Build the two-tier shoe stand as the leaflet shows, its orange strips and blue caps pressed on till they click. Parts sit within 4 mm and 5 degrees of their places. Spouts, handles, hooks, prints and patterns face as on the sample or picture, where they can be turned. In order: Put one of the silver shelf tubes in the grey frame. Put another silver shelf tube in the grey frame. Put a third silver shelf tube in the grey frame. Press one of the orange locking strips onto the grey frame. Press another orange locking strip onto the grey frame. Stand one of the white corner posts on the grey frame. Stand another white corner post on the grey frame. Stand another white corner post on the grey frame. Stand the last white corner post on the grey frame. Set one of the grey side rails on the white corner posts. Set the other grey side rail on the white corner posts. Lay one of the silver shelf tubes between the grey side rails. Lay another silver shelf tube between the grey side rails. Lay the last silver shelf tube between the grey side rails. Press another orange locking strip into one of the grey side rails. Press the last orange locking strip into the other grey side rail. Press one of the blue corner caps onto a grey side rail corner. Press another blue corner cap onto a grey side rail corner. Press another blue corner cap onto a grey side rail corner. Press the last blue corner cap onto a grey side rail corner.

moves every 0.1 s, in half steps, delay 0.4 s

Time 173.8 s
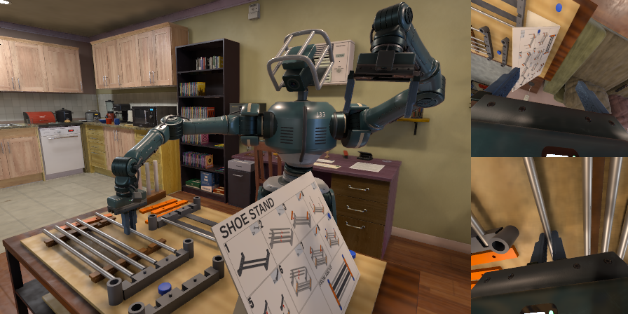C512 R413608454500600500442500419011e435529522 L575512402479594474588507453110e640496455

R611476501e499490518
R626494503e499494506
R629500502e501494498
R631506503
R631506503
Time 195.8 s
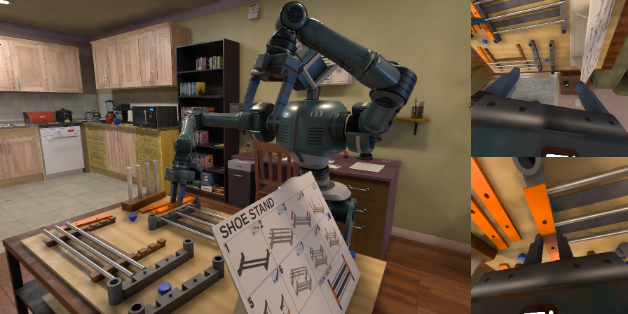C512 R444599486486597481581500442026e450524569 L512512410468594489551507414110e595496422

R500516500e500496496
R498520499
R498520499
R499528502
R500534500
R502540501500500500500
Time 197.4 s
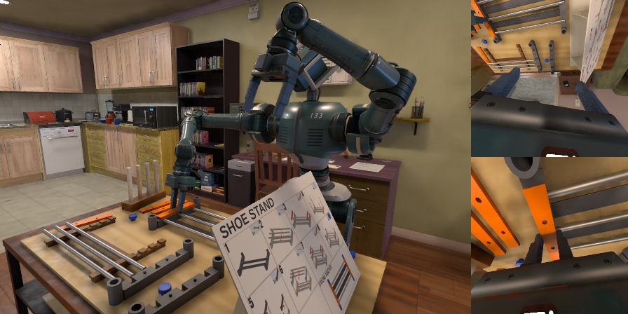C512 R444604486486597480581500442026e450525568 L512512410468594489551507414110e595497422

R500496500
R500498500500500500514
hold
R502500501501500498500
hold
R502498501501500498497
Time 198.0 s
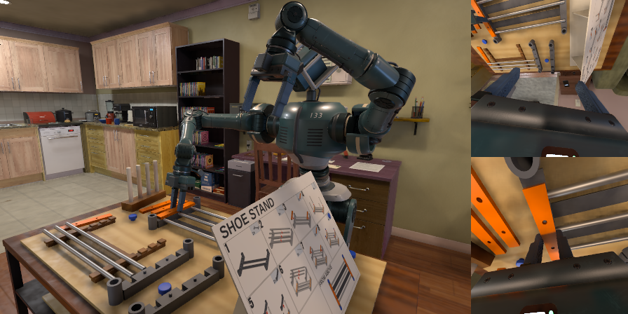C512 R444603486486597480581500442028e450525568 L512512410468594489551507414110e595496422

R503476506500500500500
R503454515501500498500
R489458542507502495500
R471480571516504488500
R451508594523506483500
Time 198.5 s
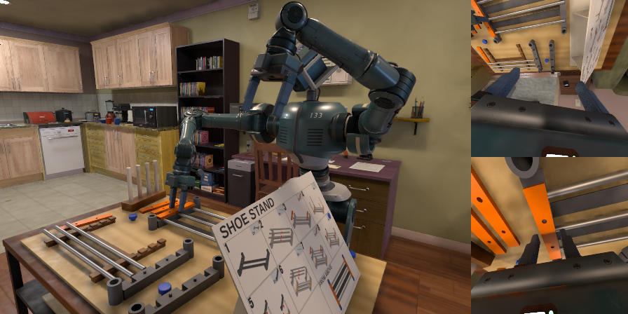C512 R445602486486597481581500442037e450524569 L512512410468594489551507414110e595496422

R444528599527506480500e507504533
R457540575519504485500e502506513
R475540541511504492500
R491528516
R498512504503500499500
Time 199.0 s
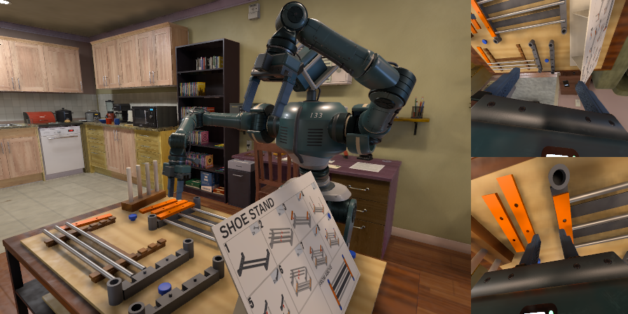C512 R438597502494600493579500439037e452524579 L512512410468594489551507414110e595496422

hold
hold
R500512500
R500524500
R502530501
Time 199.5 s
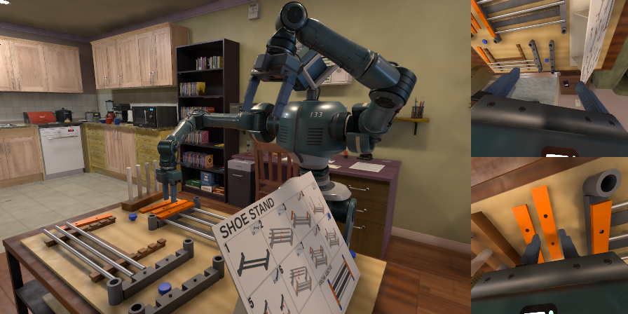C512 R433604510500600500578500438037e452525578 L512512410468594489551507414110e595496422

R501528498
R500520500
R500512500
R500506500
hold
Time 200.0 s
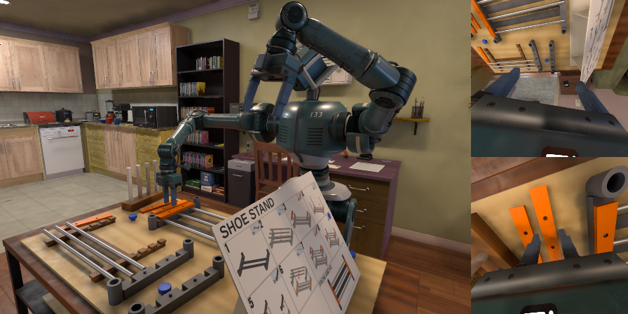C512 R433608510500600500578500438037e452526577 L512512410468594489551507414110e595496422

hold
R500500500500500500463
hold
hold
hold
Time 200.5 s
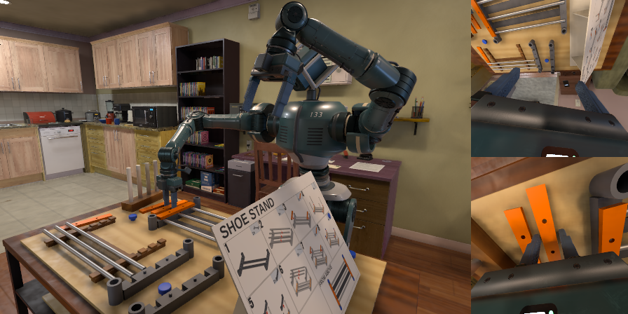C512 R433611510500600500578500438037e451527577 L512512410468594489551507414110e595496422

hold
hold
R500482500
R500462500
R501448498
R508442493
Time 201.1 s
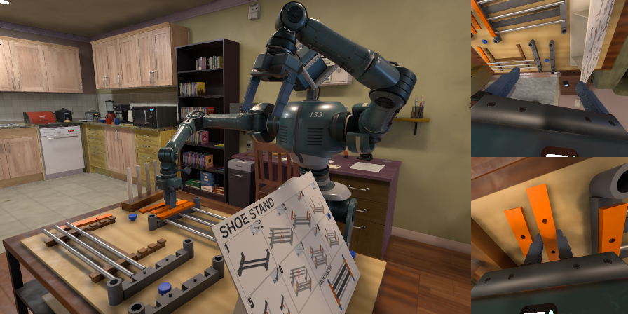C512 R433611510500600500578500438026e451527577 L512512410468594489551507414110e595496422

R532438470
R559442446e495474468
R582458424500498500500e491472441
R590478419e492478432
R592492418e494484419
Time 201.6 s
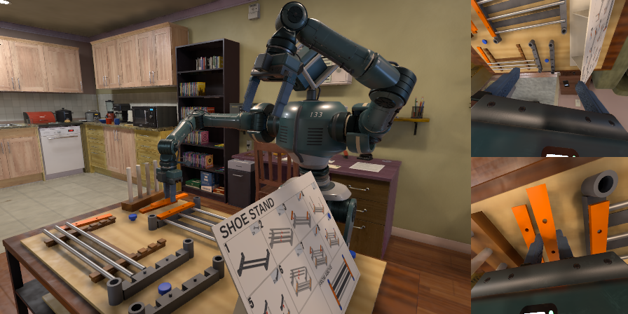C512 R434600509500600500578500438026e452524578 L512512410468594489551507414110e595496422

R592496418500498500500
R593498417
R593498417
R593500417498498499500
R594502415e524494397
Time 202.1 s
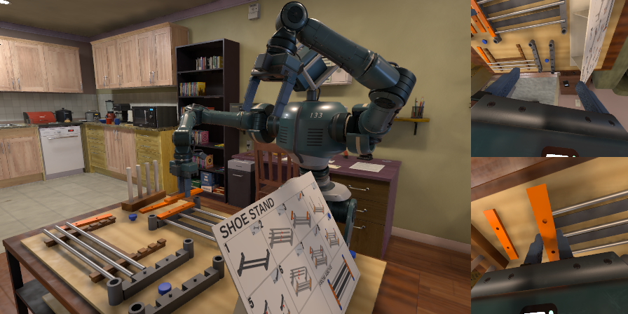C512 R456592490499600501579501438026e450518560 L512512410468594489551507414110e595496422

R591504417e532496395
R592502416500498500500e540498397
R591502417e547504402
R590504419498498499500e555508404
R593504417498498499500e562512408
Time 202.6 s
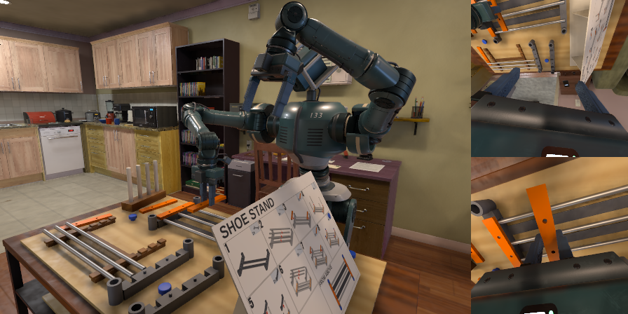C512 R480592469499600501580501439026e456517533 L512512410468594489551507414110e595496422

R593506417e572512410
R591506417500498500500
R591506417
R589510421
R583518427
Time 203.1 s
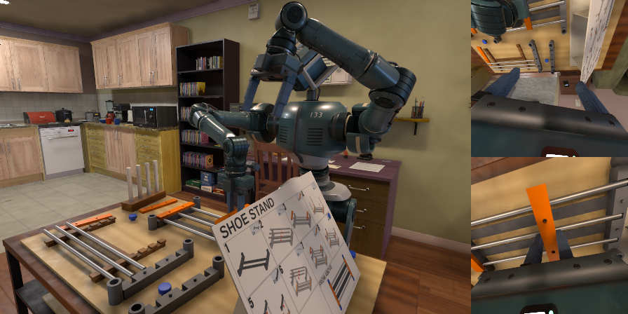C512 R503593447499600501581501441026e471519508 L512512410468594489551507414110e595496422

R558526448
R531530469
R509520487
hold
hold
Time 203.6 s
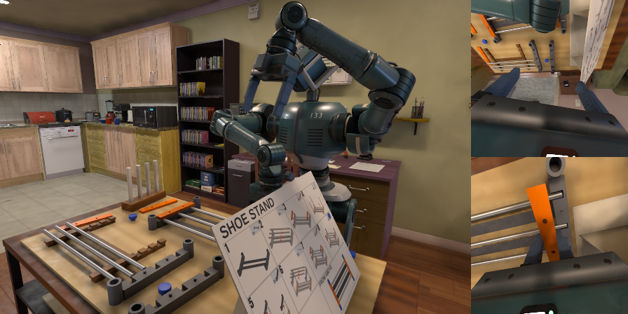C512 R526596427499600501581502441026e494526490 L512512410468594489551507414110e595496422

hold
hold
hold
R499510502
R499518502
R499522502
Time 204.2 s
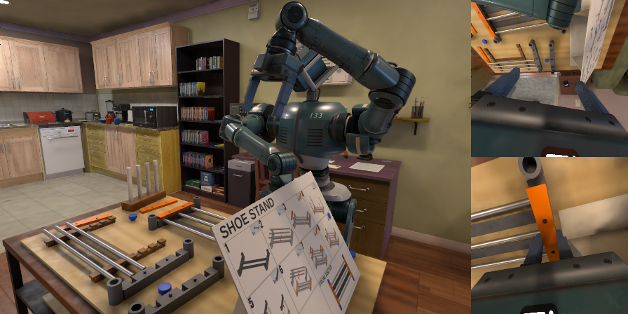C512 R529600424499600500581501441026e496528489 L512512410468594489551507414110e595496422

R498520499
R501526498
R500532500
R500538500
R499546502
hold
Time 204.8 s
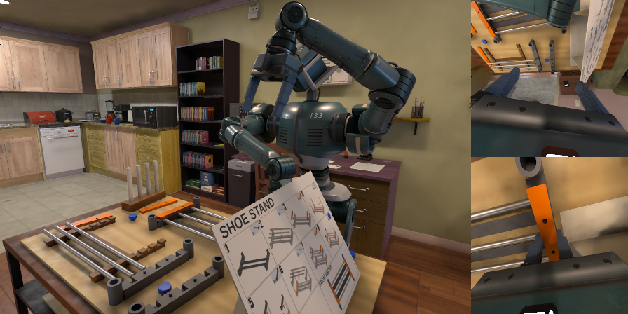C512 R528604425499600500581501441026e496530489 L512512410468594489551507414110e595496422

R497542501
R497520501
R497500501
R499496502
R500494500
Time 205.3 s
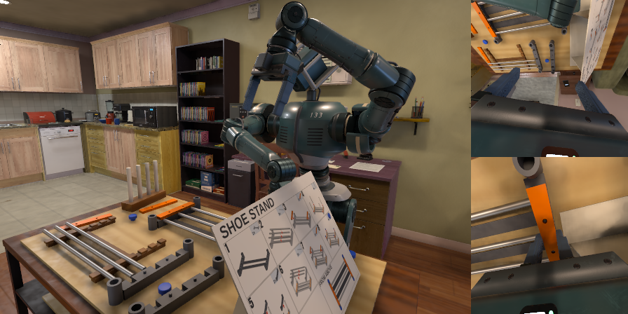C512 R529604424499600500581501441026e497531489 L512511411468594489551507414110e595497422

hold
hold
R498498499
R497500501500498500514
hold
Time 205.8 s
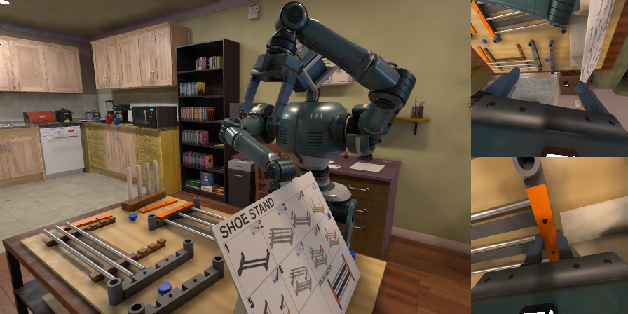C512 R528604424499600500581501441026e496531489 L512512410468594489551507414110e595496422

hold
hold
R502496501500500500493
R502474501
R496450503500502500500
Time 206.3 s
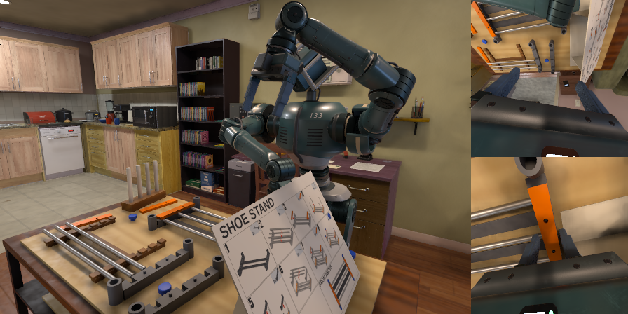C512 R528604425499600500581501442040e496530489 L512512410468594489551507414110e595496422

R472444519500508500500
R440452538500514500500
R411460554501522498500
R397464564501526498500e411460567
R392468569500530500500
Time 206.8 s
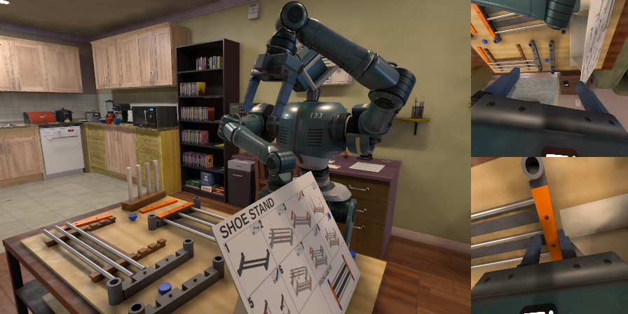C512 R526596426499600500580501440033e493525491 L512512410468594489551507414110e595496422

R392470569502534501500
R392472569502538501500
R391472566502540501500
R393472567500540500500
R392472569500542500500
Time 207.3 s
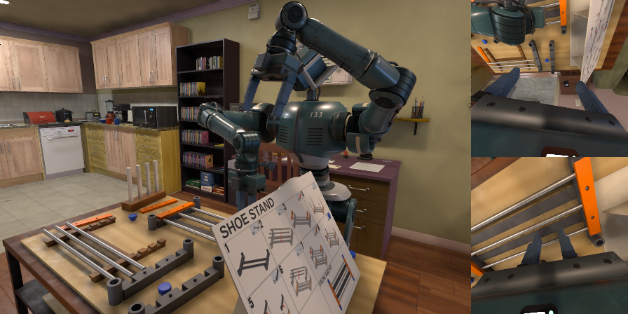C512 R501587442499600500563500422033e471516509 L512512410468594489551507414110e595496422

R392474569501542498500e464482587
R393474567501544498500e472486580
R393472567502544501500
R393472567502544501500
R393472567500544500500
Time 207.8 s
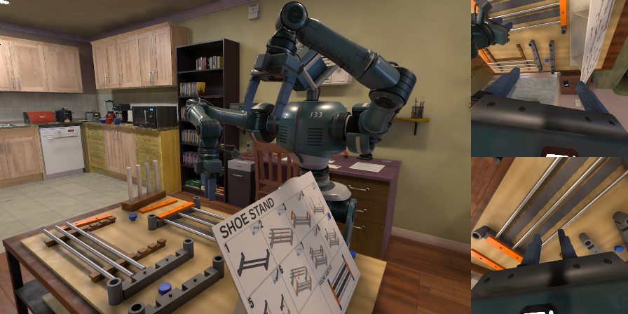C512 R473579460500600500531500405033e457512532 L512512410468594489551507414110e595496422

R393474567500542500500
R393474567502540501500e494498556
R393474567502540501500e497496546
R390474568500538500500e499494538
R389474569500536500500e498502529
